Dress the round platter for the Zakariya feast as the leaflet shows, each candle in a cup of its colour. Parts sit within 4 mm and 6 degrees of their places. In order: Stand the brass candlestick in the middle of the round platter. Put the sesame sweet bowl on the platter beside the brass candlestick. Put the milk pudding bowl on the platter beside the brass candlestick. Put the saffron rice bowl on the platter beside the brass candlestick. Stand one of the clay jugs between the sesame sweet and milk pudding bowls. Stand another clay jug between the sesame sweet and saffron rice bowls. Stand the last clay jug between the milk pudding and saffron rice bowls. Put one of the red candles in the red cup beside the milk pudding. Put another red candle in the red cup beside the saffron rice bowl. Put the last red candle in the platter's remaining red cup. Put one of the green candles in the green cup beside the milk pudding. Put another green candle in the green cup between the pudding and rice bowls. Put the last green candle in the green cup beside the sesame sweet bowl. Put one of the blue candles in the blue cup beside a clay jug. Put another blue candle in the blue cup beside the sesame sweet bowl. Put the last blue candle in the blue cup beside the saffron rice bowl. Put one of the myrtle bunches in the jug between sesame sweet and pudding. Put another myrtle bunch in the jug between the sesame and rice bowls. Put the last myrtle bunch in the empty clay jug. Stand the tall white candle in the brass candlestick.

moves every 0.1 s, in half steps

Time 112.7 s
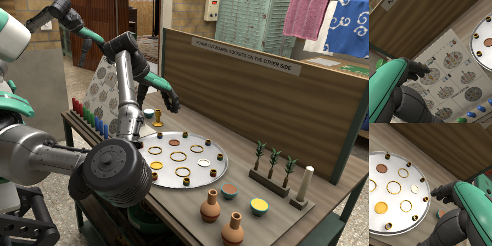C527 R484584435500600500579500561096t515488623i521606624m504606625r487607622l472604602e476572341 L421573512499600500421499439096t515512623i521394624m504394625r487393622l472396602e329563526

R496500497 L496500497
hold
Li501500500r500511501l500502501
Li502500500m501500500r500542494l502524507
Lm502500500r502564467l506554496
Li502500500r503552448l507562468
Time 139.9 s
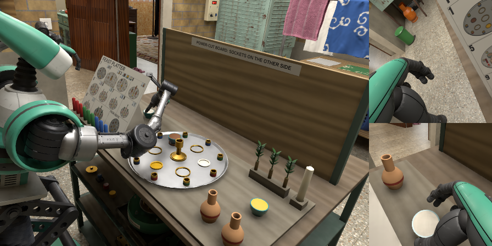C527 R467637563444582514524500597068t515506625i524588626m506588625r490540566l479539559e468621451 L363605589499600499438499422067t515494625i524412626m506412625r490460566l478461560e278589528

hold
R497500495
hold
R497502495
R497512495500500498500
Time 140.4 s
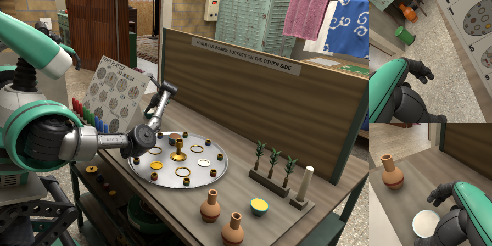C527 R467638563444581514525501597068t515506625i524588626m506588625r490540566l479539559e468621451 L363605589500600499438499422067t515494625i524412626m506412625r490460566l478461560e278589528

R495524495502498498500t500501500i500498500m500497500
R495526495t500503500i500497500m500495500
R497520495i500497500m500495500
R497512495t500503500i500497500m500495500
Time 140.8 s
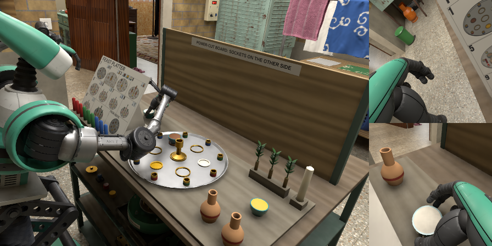C527 R467643563444582514524499597062t515508625i524586626m506584626r490540566l479539559e467623450 L363605589499600499438499422067t515494625i524412626m506412625r490460566l478461560e278589528

R497506495t500503500i500496500m500495500
R497502495t500503500m500495500
Rt500503500i500496500m500495500
Rt500503500i500496500m500495500
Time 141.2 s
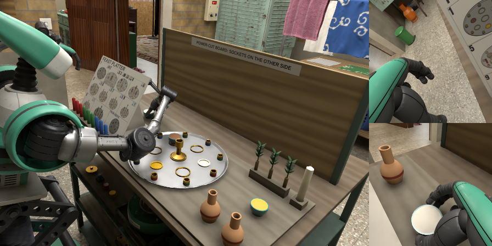C527 R466644563444582514524499597055t515510625i524582626m506579626r490540566l479539559e467624450 L363605589500600499438499422067t515494625i524412626m506412625r490460566l478461560e278589528

Rt500499500i500495500m500499500
Ri500495500
Ri500495500
Rt500499500i500494500
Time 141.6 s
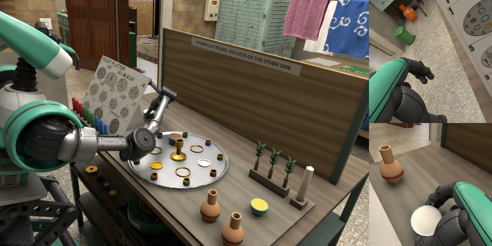C527 R466644563444582514524499597053t515509625i524576626m506578626r490540566l479539559e467624450 L363605589500600499438499422067t515494625i524412626m506412625r490460566l478461560e278589528

Rt500508499i500496499m500495499
Rt501524497i499490498m500489497r500500498l500500498
Rt503537492i498484496m500483495r500500497
R497496495t503538491i498482495m500483494l501500497
R499482492500502500500t503539490i498479495m499480494r500500497
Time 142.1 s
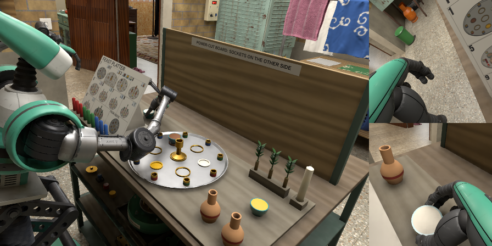C527 R466643563444582514524500597048t515512624i524575625m506576625r490540563l479539557e467624450 L363605589499600499438499422067t515494625i524412626m506412625r490460566l478461560e278589528

R509470485500504500500r500500497l501500498
R528464466500508500500l500500498
R545466447500510500500m500481494r500500497l500500498
R562476431500512500500
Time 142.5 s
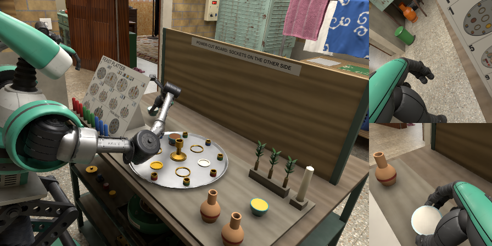C527 R472637557445582517529500596048t515512625i524574625m506575625r490540560l479540554e472623445 L363605589500600499438499422067t515494625i524412626m506412625r490460566l478461560e278589528

R570486423500514500500r500501497l500501498
R572492421500516500500
R572490421500518500500
R572492421500520500500r499501498l500501498e515508450
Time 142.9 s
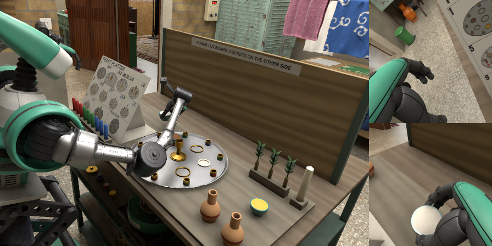C527 R488634541448582524540499592048t515512625i524574625m506575625r490541558l479540553e478624429 L363605589500600499438499422067t515494625i524412626m506412625r490460566l478461560e278589528

R572492421500522500500e512508451
R571494419500524502500e510502451
R571492417500524502500r500502499e509498449
R567492416500524500500e507496448
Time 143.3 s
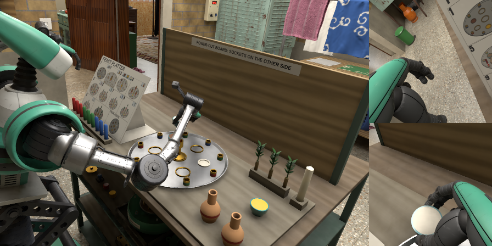C527 R507632522453582534558499582048t515512625i524574625m506575625r490542556l478541551e481626414 L363605589500600499438499422067t515494625i524412626m506412625r490460566l478461560e278589528

R563494413498526500500e505498448
R558492410500526500500
R552492407500524500500
R547492402500522500500
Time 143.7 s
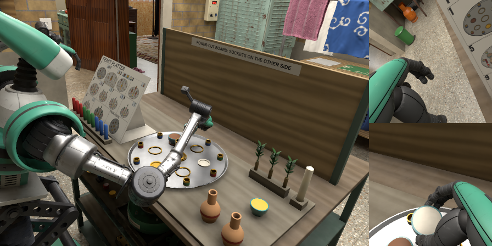C527 R519631503461582542572499569048t515512625i524574625m506575625r490543556l478541551e481625397 L363605589500600499438499422067t515494625i524412626m506412625r490460566l478461560e278589528

R541494399500520500500
R534494396500520500500
R526496395500518500500
R521504398500514500500
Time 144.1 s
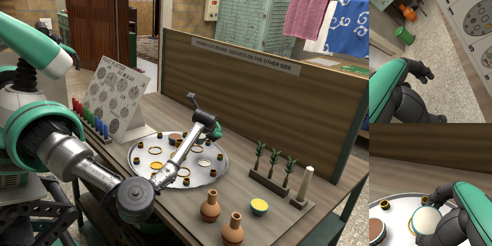C527 R527630481467582547581499558048t515512625i524574625m506575625r490543556l478541551e477620377 L363605589500600499438499422067t515494625i524412626m506412625r490460566l478461560e278589528

R518516408500512502500
R513528425500510502500
R510538441500508500500
R504540462500506500500
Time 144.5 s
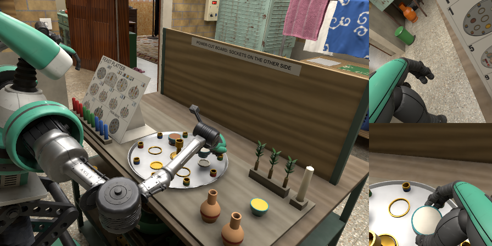C527 R530636468470582549585500553048t515512625i524574625m506575625r490543556l478541551e470611363 L363605589500600499438499422067t515494625i524412626m506412625r490460566l478461560e278589528

R500534478498504500500
R496520487
R495508491500502500500
hold
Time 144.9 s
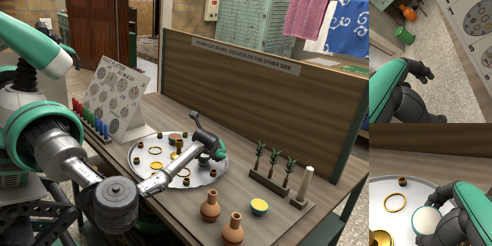C527 R530639467470582549586500551048t515512625i524574625m506575625r490543556l478541551e469609361 L363605589499600499438499422067t515494625i524412626m506412625r490460566l478461560e278589528

hold
R499504496
R502508498
R502508498502500502500
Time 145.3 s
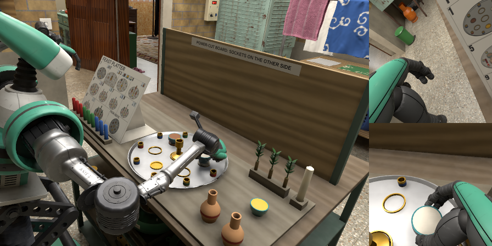C527 R531640468470582549586501551048t515512625i524574625m506575625r490543556l478541551e470610362 L363605589499600499438499422067t515494625i524412626m506412625r490460566l478461560e278589528

R501508496
R499510494500500500500
R497514493t503530494i498485497m500485496
R497512493t501510499i499495499m500495499
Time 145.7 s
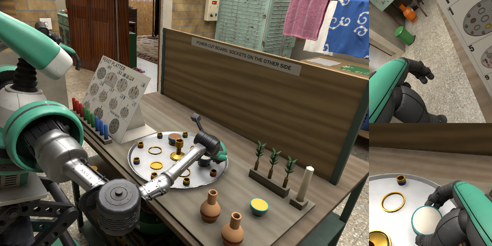C527 R531642468469582549586501552048t515512625i524574626m506575625r490543556l478541551e470612363 L363605589500600499438499422067t515494625i524412626m506412625r490460566l478461560e278589528

Rt500499500i500501500m500501500
Rt500499500i500501500m500501500
Rt500499500i500502500m500502500
Rt500499500i500502500m500502500
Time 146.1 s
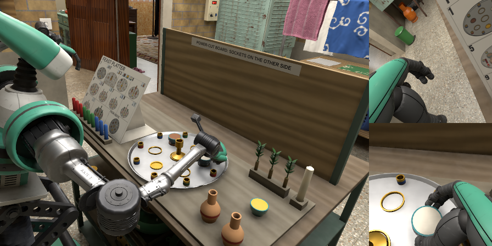C527 R531643468469582549586501552053t515509625i524576626m506577626r490543556l478541551e470612363 L363605589499600499438499422067t515494625i524412626m506412625r490460566l478461560e278589528

Rt500496500i500507500m500506500r500499501l500499501
R497502491t500493500i500511500m500510500r500499502l501498503
Rt500496500i500509500m500508500r500498506l500498505
Rt500500499r500499504
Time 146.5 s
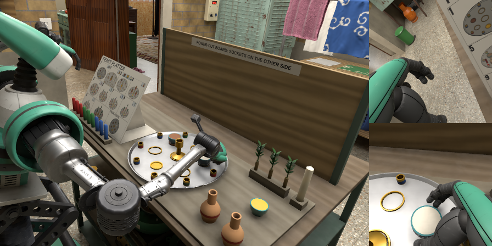C527 R531643468469582549586501552068t515504625i524587626m506587626r490541560l478539554e470612363 L363605589500600499438499422067t515494625i524412626m506412625r490460566l478461560e278589528

Rt500502500r500499507
Rt500502500r500499505l500501503
R497496493
R497482493l501500502
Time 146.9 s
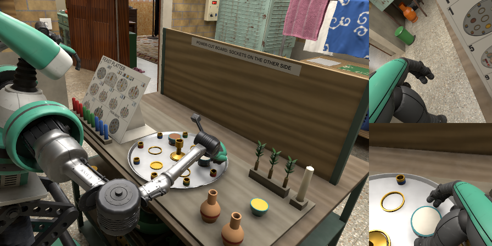C527 R531642468469582549586501552066t515506624i524587626m506587626r490540565l478540557e470612363 L363605589499600499438499422067t515494625i524412626m506412625r490460566l478461560e278589528

R497470491498502500500i500501500m500501500r500500501l501500501
R501468484496504497500
R509476469494506497500l500500501
R523486447490508496500
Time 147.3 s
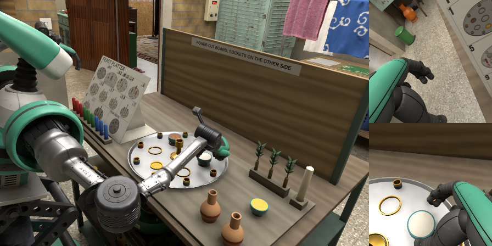C527 R533636464472584547587502549067t515506624i524588626m506588625r490540566l479540559e470609362 L363605589500600499438499422067t515494625i524412626m506412625r490460566l478461560e278589528

R537496425485510493500
R546500410479512492500
R549500405475516490500
R546502406473518489500
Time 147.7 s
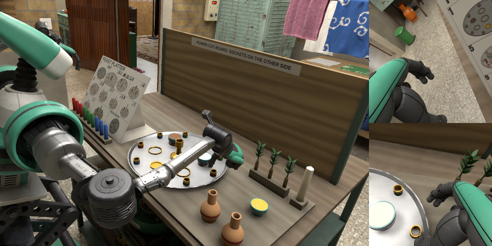C527 R545636446482592534592504539067t515506624i524588626m506588625r490540566l478540559e468602359 L363605589500600499438499422067t515494625i524412626m506412625r490460566l478461560e278589528

R546502408471520489500
R546502410470520487500
R546502410470520487500
R546502406471518489500
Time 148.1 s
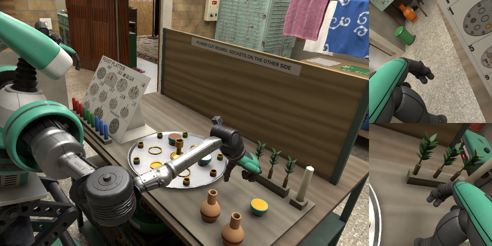C527 R556636427493599515597503524067t515506624i524588626m506588625r490540566l478540559e467600358 L363605589500600499438499422067t515494625i524412626m506412625r490460566l478461560e278589528

R548504407475516490500
R545508414479512492500
R537510425485510493500
R523514445491506494500
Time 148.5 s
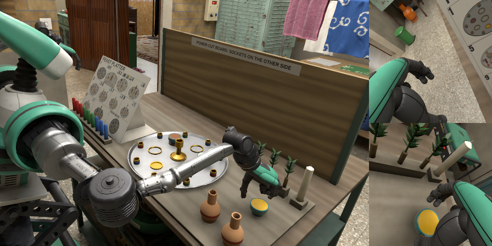C527 R567637410499600502599501516067t515506624i524588626m506588625r490540566l478540559e469602359 L363605589500600499438499422067t515494625i524412626m506412625r490460566l478461560e278589528

R510516465494504497500
R501512482
hold
hold
hold
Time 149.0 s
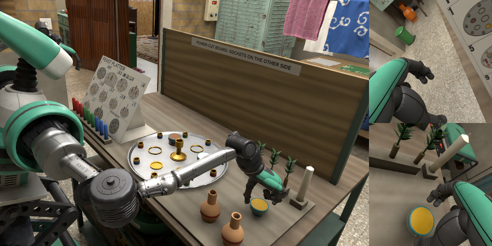C527 R568638408499600501599501515067t515506624i524588626m506588625r490540566l478540559e469603360 L363605589499600499438499422067t515494625i524412626m506412625r490460566l478461560e278589528

hold
R493514495500500498500
R492526497t500503500i500498500m500497500
R493530495t500505500i500496500m500495500
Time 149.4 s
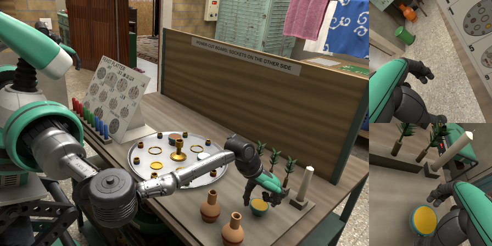C527 R568641408500600500599500515066t515506624i524588626m506587626r490540566l478540559e468602359 L363605589500600499438499422067t515494625i524412626m506412625r490460566l478461560e278589528

R493524495i500496500m500495500
R493516495t500505500i500496500m500495500
R493508493t500504500i500495500m500495500
R493504493t499504500i500495500m500495500
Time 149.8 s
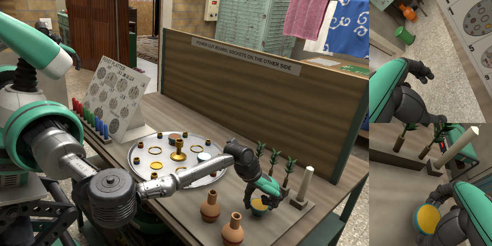C527 R568644408500600501599500515054t516512624i524581626m506580626r490540566l478540559e468602359 L363605589500600499438499422067t515494625i524412626m506412625r490460566l478461560e278589528

Rt499504500i500495500m500495500
Rt500499500i500495500m500500499
Rt500499500i500498500m500501500
Rt501514498i499494499m500493498r500500499l501500499
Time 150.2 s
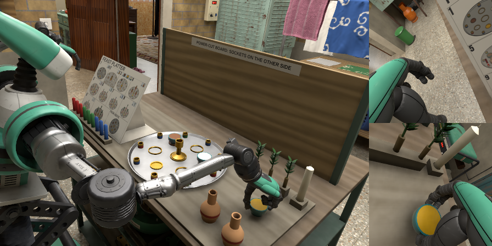C527 R568644408500600501599500515053t515511624i524578626m506580625r490540566l478540559e468602359 L363605589500600499438499422067t515494625i524412626m506412625r490460566l478461560e278589528

Rt502529495i498488498m500486497r500500497l501500498
Rt503539489i498482496m500481494
Rt503537490r500500497l500500497
R493500493t503538489i498480496m499480494r500500497
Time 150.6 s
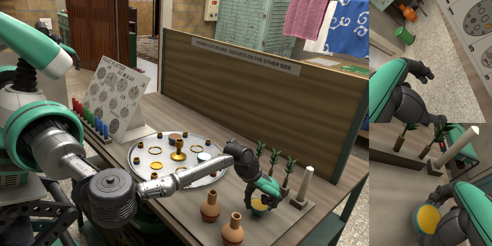C527 R568644408500600501599500515048t515515624i524578625m506578625r490540563l479540556e468602359 L363605589499600499438499422067t515494625i524412626m506412625r490460566l478461560e278589528

R493486495500498498500r500500497l500500498
R486468498500494498500r500500497l501501498
R470456507500490500500
R453454516500486500500r500500497l500501498
